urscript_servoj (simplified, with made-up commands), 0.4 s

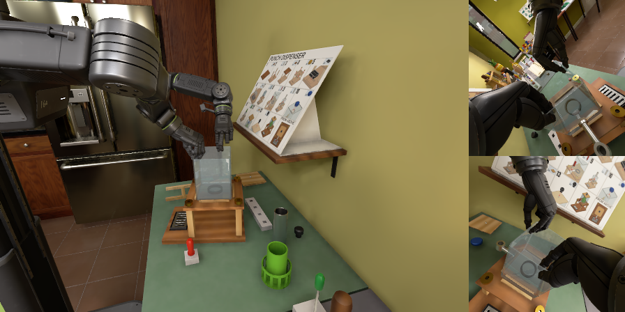R joints 88 26 -113 116 37 -76 125, 483 -30 283, 6 20 -98, 96 -27 0, 0, tips 12 32 104, 19 43 105, 1 42 105, -8 33 51, -18 33 46. L joints 80 14 -96 51 125 -66 -81, 580 21 284, 0 0 -100, 26 96 0, 0, tips 13 -34 104, 19 -44 105, 8 -44 105, -8 -34 50, -18 -33 45. Torso joints 926. Base. Camera 412 -736 549, 26 90 -36, 96 -28 -2
right: servoj([1.5337, 0.4598, -1.9777, 2.0292, 0.6378, -1.3224, 2.1768])
right: rq_move(255)
right: set_thumb([0.012, 0.032, 0.104])
right: set_index([0.019, 0.043, 0.105])
right: set_middle([0.001, 0.042, 0.105])
right: set_ring([-0.008, 0.033, 0.051])
right: set_little([-0.018, 0.033, 0.046])
left: servoj([1.3926, 0.2526, -1.6774, 0.8847, 2.1881, -1.1601, -1.4079])
left: rq_move(255)
left: set_thumb([0.013, -0.034, 0.104])
left: set_index([0.019, -0.044, 0.105])
left: set_middle([0.008, -0.044, 0.105])
left: set_ring([-0.008, -0.034, 0.050])
left: set_little([-0.018, -0.033, 0.045])
set_torso([0.926])
set_base([0.000, 0.000, 0.0000])

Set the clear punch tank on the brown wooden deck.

right: servoj([1.6169, 0.5622, -1.9864, 2.0882, 0.6584, -1.1752, 1.9944])
right: set_thumb([0.015, 0.053, 0.095])
right: set_index([0.017, 0.031, 0.101])
right: set_middle([0.004, 0.032, 0.099])
right: set_ring([-0.008, 0.034, 0.049])
right: set_little([-0.018, 0.035, 0.043])
left: servoj([1.4602, 0.3925, -1.7041, 1.1559, 2.1209, -0.9904, -1.1198])
left: set_thumb([0.015, -0.054, 0.095])
left: set_index([0.017, -0.032, 0.100])
left: set_middle([0.004, -0.035, 0.100])
left: set_ring([-0.008, -0.034, 0.048])
left: set_little([-0.018, -0.034, 0.044])
set_torso([0.925])
